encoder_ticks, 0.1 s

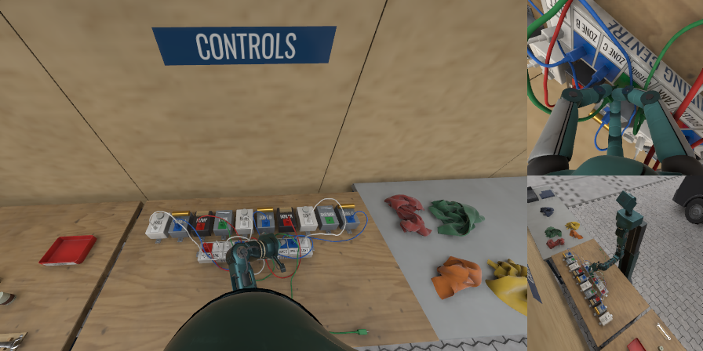R joints -8 -7 108 -63 -87 -71, 430 -109 71, 46 -34 -82, 15 94 -30, 5, tips 0 -14 151, 3 2 147, -13 7 152. Torso joints 781. Base. Camera 110 -13 827, 69 -11 -72, -16 -99 0
1957,1966,3280,1329,1057,1241,5,0,-14,151,3,2,147,-13,7,152,781,0,0,2048

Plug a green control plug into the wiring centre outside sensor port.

1943,1955,3286,1326,1047,1252,0,0,-3,146,-3,-1,143,5,-3,141,781,0,0,2048
